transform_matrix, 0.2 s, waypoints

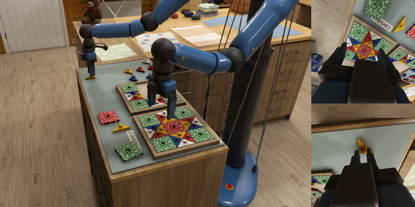R 572 -535 926, 0 0 -100, -22 -97 0, 23. L 632 118 1052, 0 0 -100, 0 -100 0, 94. Base. Camera 1186 752 1610, -54 -65 -54, -77 63 2
right matrix: 0.975 -0.224 0.000 0.572 -0.224 -0.975 0.001 -0.535 0.000 -0.001 -1.000 0.926; gripper: 0.023
left matrix: 1.000 -0.002 0.000 0.632 -0.002 -1.000 0.001 0.118 0.000 -0.001 -1.000 1.052; gripper: 0.094
base: 0.000 0.000 0.000

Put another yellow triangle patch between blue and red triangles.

right matrix: 0.975 -0.223 0.004 0.572 -0.223 -0.975 -0.001 -0.535 0.004 0.000 -1.000 0.916
